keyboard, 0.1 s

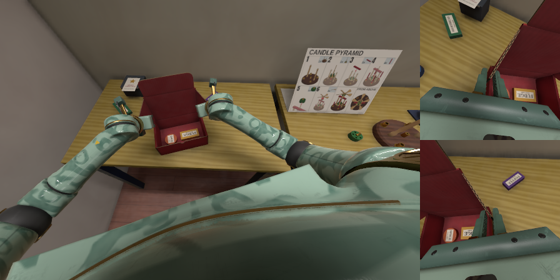R -21 475 438, -26 70 66, 93 0 37, 14. L -278 484 369, -12 71 69, 98 -1 18, 14. Base. Camera 1417, 0 87 49, 100 0 0

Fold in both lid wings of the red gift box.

R> a5 s4 e3 x1 L> d6 q3 x1
